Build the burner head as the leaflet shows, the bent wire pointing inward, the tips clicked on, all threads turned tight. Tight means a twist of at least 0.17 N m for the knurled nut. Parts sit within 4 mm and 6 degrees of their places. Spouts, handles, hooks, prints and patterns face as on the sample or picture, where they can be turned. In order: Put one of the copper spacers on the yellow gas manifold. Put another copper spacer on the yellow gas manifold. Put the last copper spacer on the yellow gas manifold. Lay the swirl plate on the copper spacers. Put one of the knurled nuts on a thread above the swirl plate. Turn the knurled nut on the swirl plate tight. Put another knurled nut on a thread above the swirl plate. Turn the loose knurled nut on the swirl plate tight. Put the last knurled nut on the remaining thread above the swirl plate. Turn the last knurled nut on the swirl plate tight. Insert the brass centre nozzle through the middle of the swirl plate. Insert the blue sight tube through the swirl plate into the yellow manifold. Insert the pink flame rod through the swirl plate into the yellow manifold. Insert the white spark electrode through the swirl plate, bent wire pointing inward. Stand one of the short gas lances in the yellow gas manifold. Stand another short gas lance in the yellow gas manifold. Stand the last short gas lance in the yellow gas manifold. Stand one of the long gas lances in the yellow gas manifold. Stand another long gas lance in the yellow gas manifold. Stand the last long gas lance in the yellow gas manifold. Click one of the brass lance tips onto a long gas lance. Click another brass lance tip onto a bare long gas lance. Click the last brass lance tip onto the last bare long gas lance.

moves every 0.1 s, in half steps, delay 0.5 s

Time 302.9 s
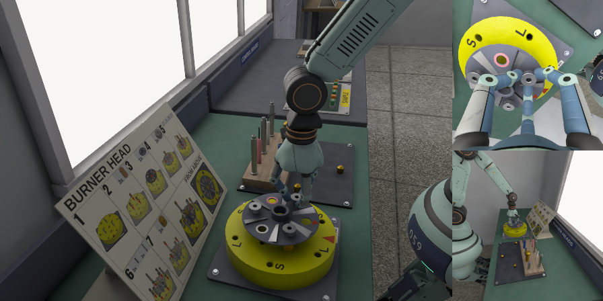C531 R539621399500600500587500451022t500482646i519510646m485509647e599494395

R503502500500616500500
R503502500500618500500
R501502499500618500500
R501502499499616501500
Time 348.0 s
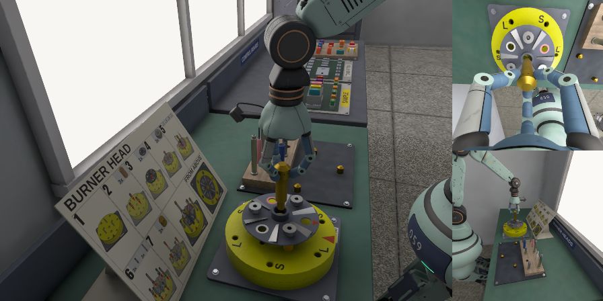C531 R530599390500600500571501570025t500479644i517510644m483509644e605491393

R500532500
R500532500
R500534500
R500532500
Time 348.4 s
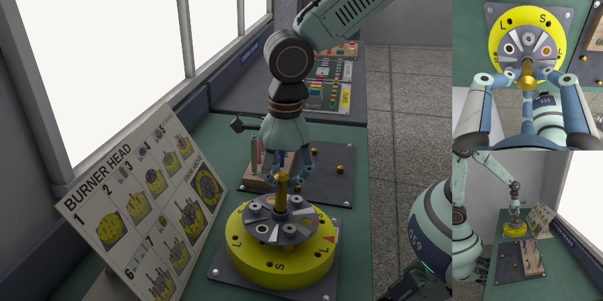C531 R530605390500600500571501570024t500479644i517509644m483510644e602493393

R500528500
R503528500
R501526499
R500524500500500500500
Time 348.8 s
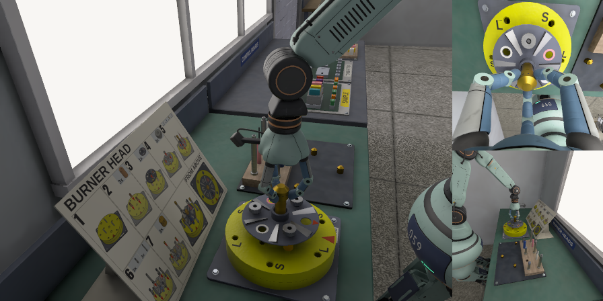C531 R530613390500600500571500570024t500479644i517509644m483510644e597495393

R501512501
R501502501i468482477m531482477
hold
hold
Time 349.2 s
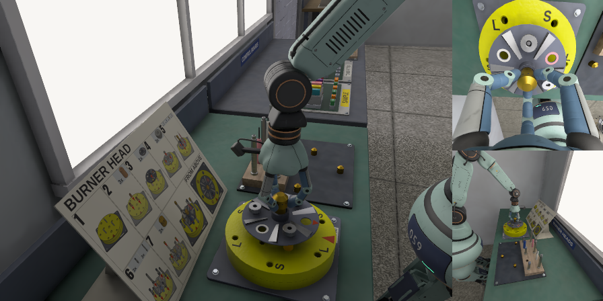C531 R530618390499600500571501570024t500479644i517509644m483510644e595496393

Rt500514494i483490491m518490491
Rt500501500i500499500m501500500
Rt500498500i502501500m499501500
Rt500496500i503501500m498502500
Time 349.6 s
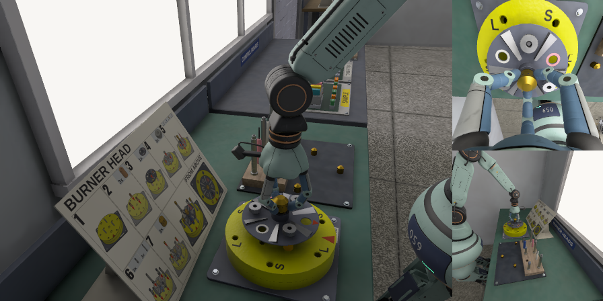C531 R530619390499600500571501570024t500479644i517509644m483509644e595496393

hold
hold
Rt500501500
hold
R500492500
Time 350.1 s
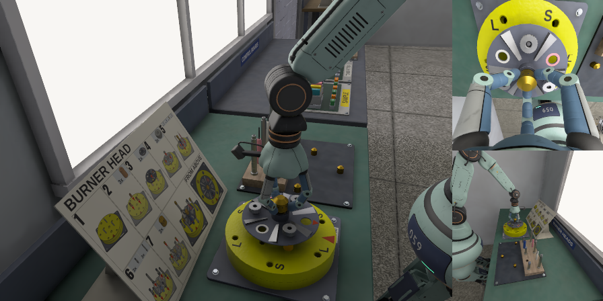C531 R530619390499600500571501570029t500476645i519511644m481510645e594496393

R500478500t500499500i502502500m498501500
R500460503
R503442509m498501500
R506440530t500498501i503502501m497502501
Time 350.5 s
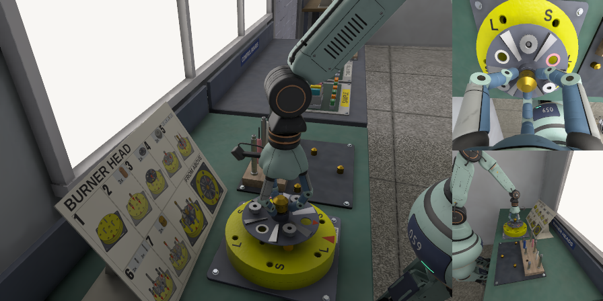C531 R530619390499600500571501570031t500475645i520511644m480511645e594496393

R509450563t500497502i503502502m497502502
R511472588i503502502m497502502
R510490598t500498501
R511502599t500499500m499501500
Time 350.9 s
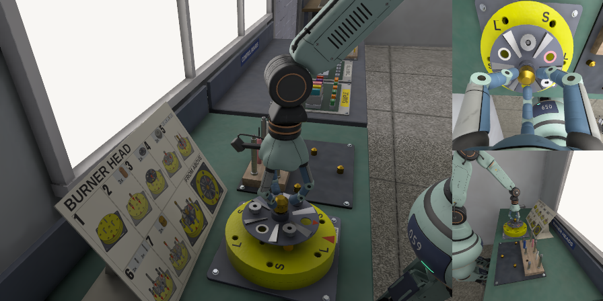C531 R530611391499600500571501570035t500474645i522513644m478512645e599494393

R512506601t500499500m499501500
R512504601501500499500i501500500
R511504602
R511506602
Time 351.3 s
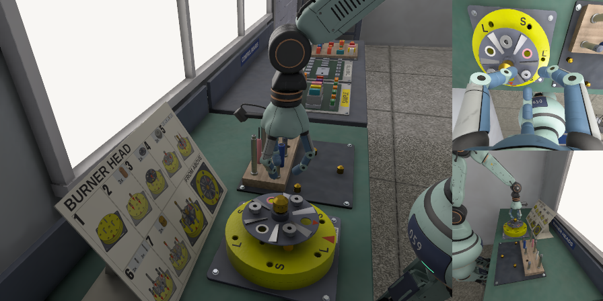C531 R532604408499600499571502570041t500471647i525514646m475514647e605492397

R512506601
R512510598
R511518597504500499500
R510534581
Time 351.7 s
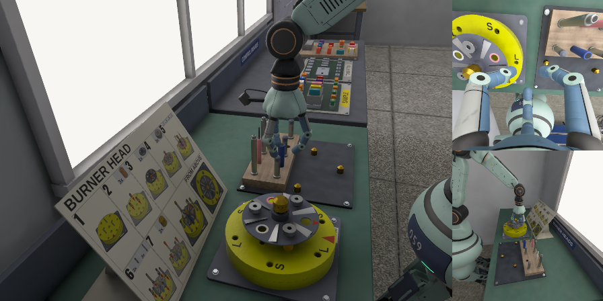C531 R535605431499600499571501571043t500471647i526515646m474515647e602493403

R508552561
R504554537
R501544516
R500526503
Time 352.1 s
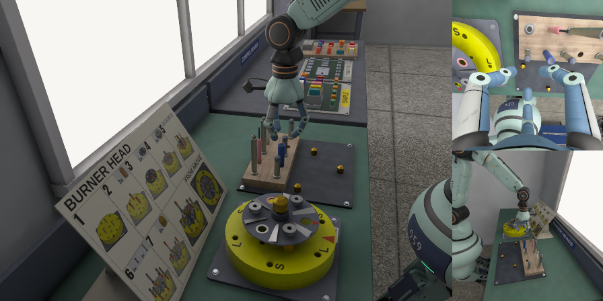C531 R538607452500600499571501570043t500471647i526515646m474515647e598496411

R500510500
R501502499
hold
hold
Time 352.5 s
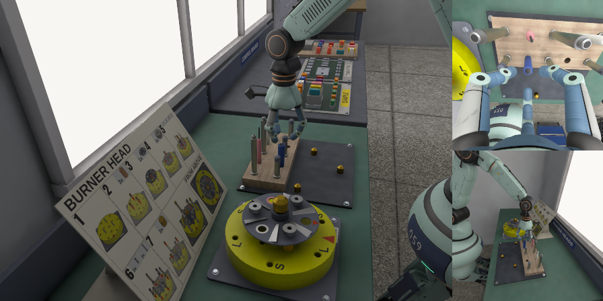C531 R539618461500600500571500570043t500471647i526515646m474515647e593500418

R499510499t500503499i496498499m504498499
R499520499t500512496i485492494m515491494
R500528500t500505498i494497498m506496498
R500532500t500513495i484491493m516491493
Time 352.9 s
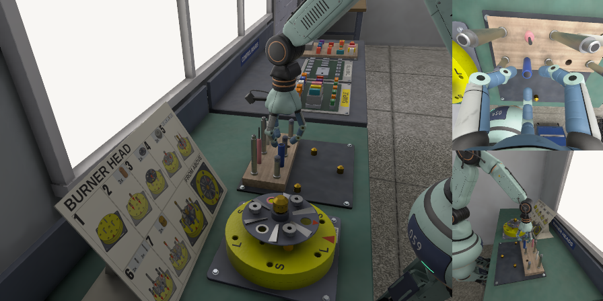C531 R539619461500600500571500570043t500471647i526515646m474515647e592500418

R500526500t500495502i506504503m493504503
R500520500
R500512500t500491504i511506505m489507505
Ri505503502m495503502
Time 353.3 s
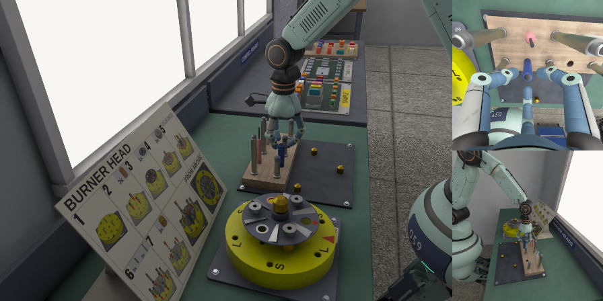C531 R539624461500600500571500570024t500478644i517510643m484509643e590502419

Rt500499501
hold
Rt500506500i495497500m505497500
Ri496498500m504498500
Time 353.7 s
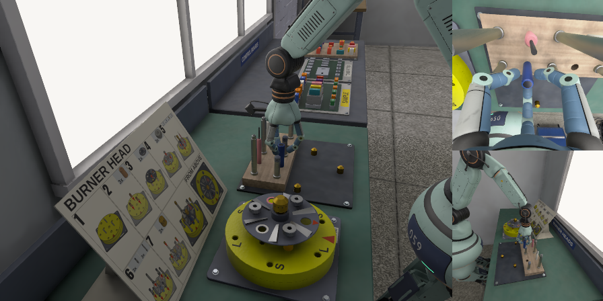C531 R539627461500600500571500570035t500474646i521513646m478512646e588504421

Rt500509496i489493495m511494495
Rt500505500i496498500m504498500
Rt500504501i497498501m503498501
Rt500501502
Rt500503501i497498501m503498501
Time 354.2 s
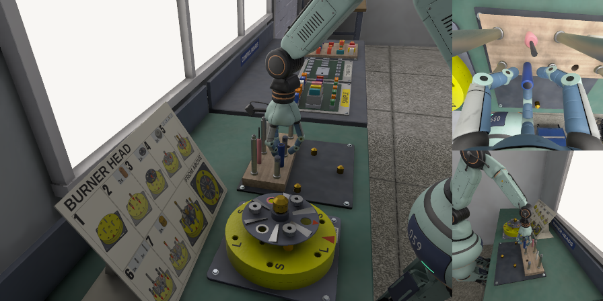C531 R539627461500600500571500570031t500477647i521512647m479512647e588503421

Rt500509496i490494495m511494495
Rt500520490i477487485m523486485
Rt500523486i473484479m527484479
R500498500t500518490i479487485m522487485
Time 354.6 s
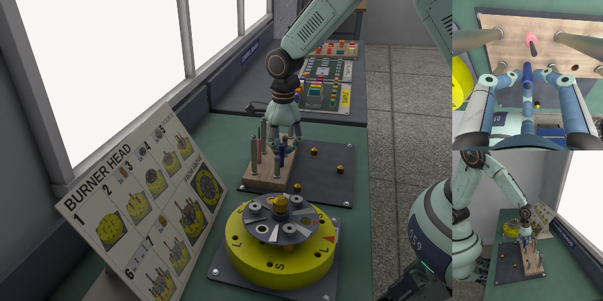C531 R539627461500600500571500570021t500482647i516509647m484509647e588503421

R500486500t500516491i482488488m520489487
R500470500t500515492i483489489m519490488
R500456500500498500500t500514492
R501446499i483489490m518490489
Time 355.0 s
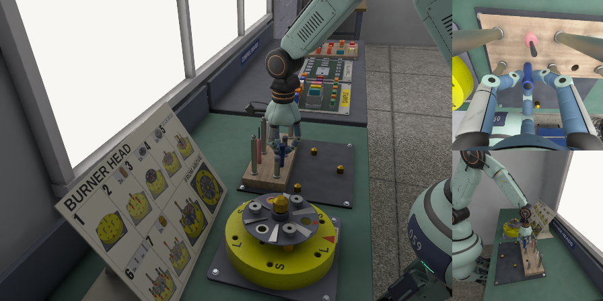C531 R539627461500600500571500570013t500486646i512508645m487507646e588503421

R500432492500496500500t500514493i484489490
R502422482500492500500
R503420459499490499500
R503424436499488499500
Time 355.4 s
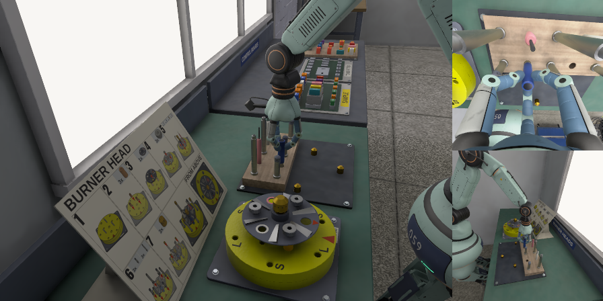C531 R539621461500600500571500571014t500486646i513508645m487508646e591501419

R505440418500488500500
R506458407500488500500
R506474401499488499500
R505486397499488499500i484490490m517491490
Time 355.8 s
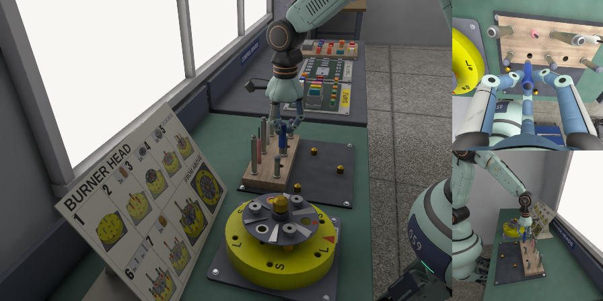C531 R539605457500600500567500574014t500485646i513508645m487507646e599496412

R506494395497488500500
R506500395497490500500
R505504397499490501500
R505506397500488500500
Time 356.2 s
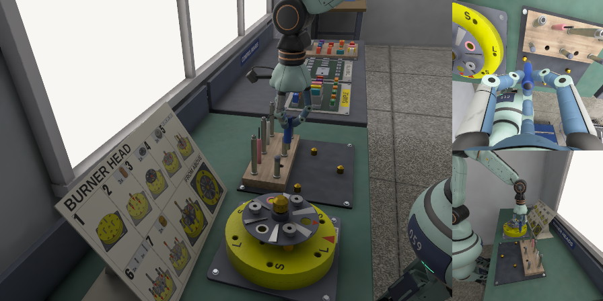C531 R540595437500600501560499580014t500485646i513508645m487507646e609490402

R504510403499488499500
R503514404497490500500
R503520412497490500500
R504526422497490500500
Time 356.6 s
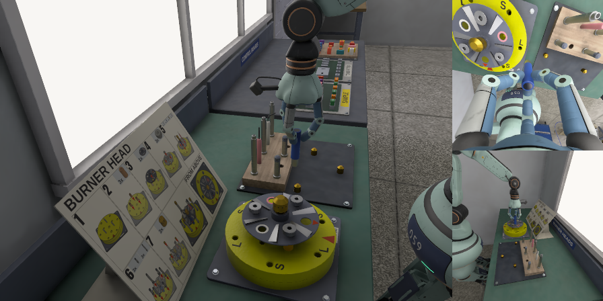C531 R541595414500600501553500585014t500485646i513508645m487508646e616488396

R503528448
R501526472497496500500t500514493i485490491
R500516489
R500506497
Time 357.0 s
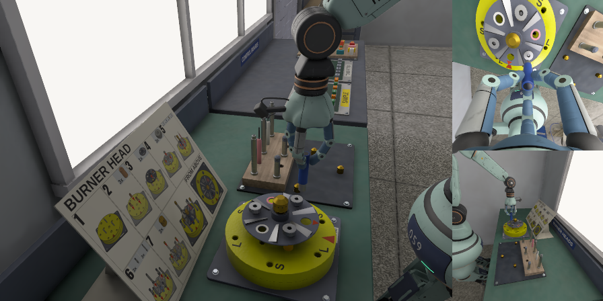C531 R542597394500600501545499589014t500485646i513508645m487508646e617488394

hold
hold
R500504500
R499510499
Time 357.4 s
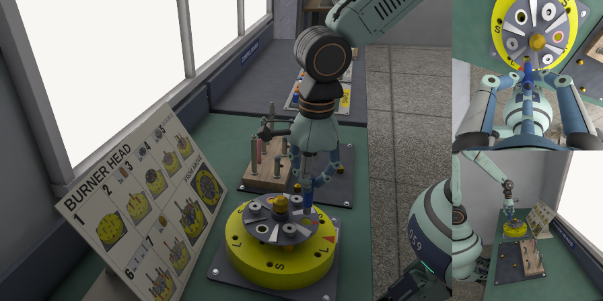C531 R542603386500600500542500591014t500485646i513508645m487508646e614489393

R499514499
R500516500
R500518500
R500520500
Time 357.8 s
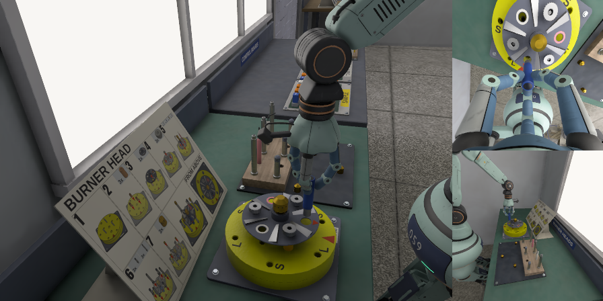C531 R542603386500600500542500591014t500485646i513508645m487508646e613489393

R500526500
R500530500
R500530500
R500532500
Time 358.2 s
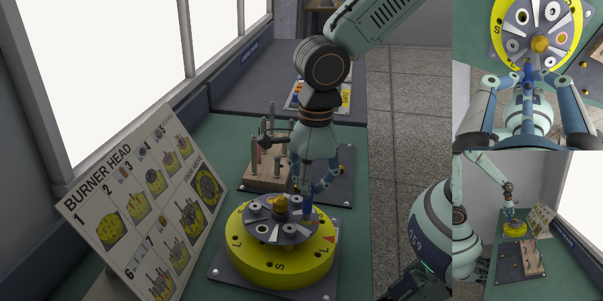C531 R542607386500600500542500591014t500485646i513508645m487508646e611490393

R500532500
R500530500
R500526500
R500524500
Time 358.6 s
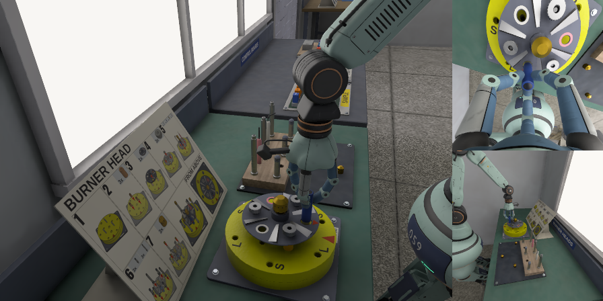C531 R542613386500600500542500591014t500485646i513508645m487508646e607491393

R500520500
R500514500
hold
R500502500
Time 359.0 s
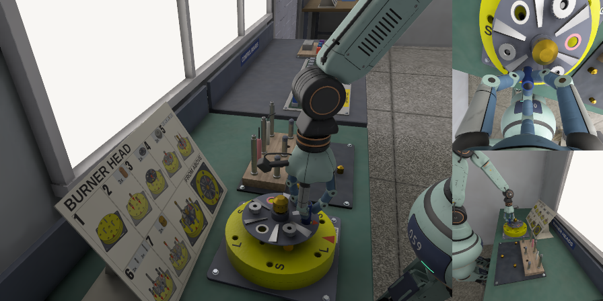C531 R542620386500600500542500591014t500485646i513508645m487508646e602493392

hold
R500502500
hold
hold
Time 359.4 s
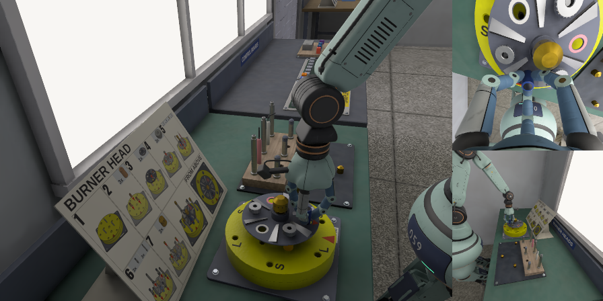C531 R542622386500600500542500591014t500486646i513508645m487508646e600493392

Rt500507497i492494496m509495496
Rt500499500i499500500m501500500
Rt500498500i502501500m498501500
Rt500496500i504502500m497502500
Rt500493500i506503500m494503500
Rt500492500i507504500m493504500
Rt500495500i504502500m496503500
Ri502501501
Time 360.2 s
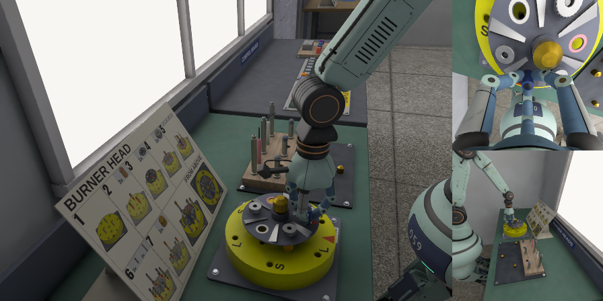C531 R542622386500600500542500591017t500484646i514508646m485508646e600493392

R500492500m500500501
R500476500
R497460511500502500500
R495448530500506500500
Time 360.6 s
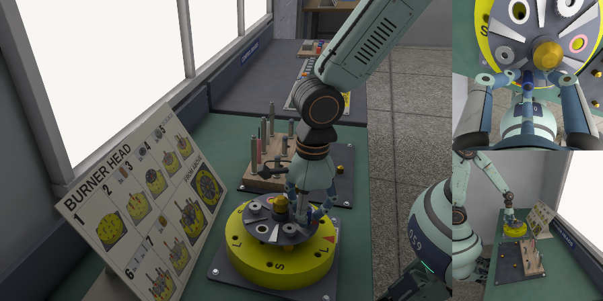C531 R542622386500600500542500591031t500476646i520512646m479512646e600494392

R487448553500510500500
R481458579501514499500
R476468594501516499500
R476476600501516499500
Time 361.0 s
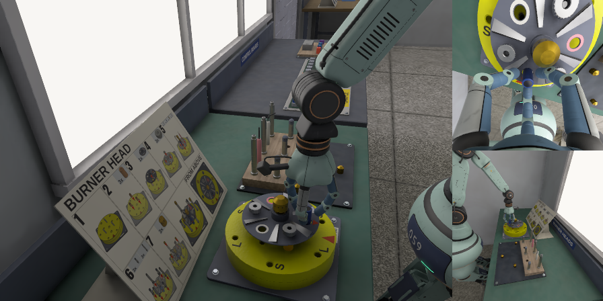C531 R542617386500600500543500590032t500476646i521512647m479512647e604492392

R477482601503514500500
R477484601501514501500
R476486600501514501500
R474488601501514499500
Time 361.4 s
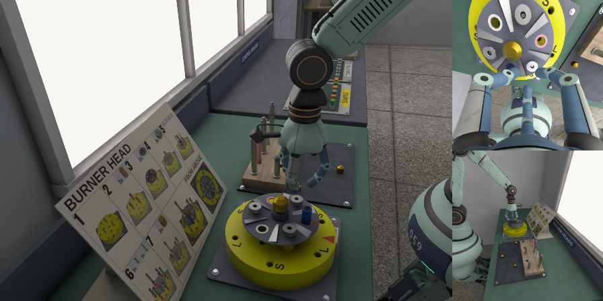C531 R538608402500600499551501586032t500476646i521512647m479512647e607491396

R474488601501516499500
R474490601503516500500
R476492597503514500500
R476496597501514501500
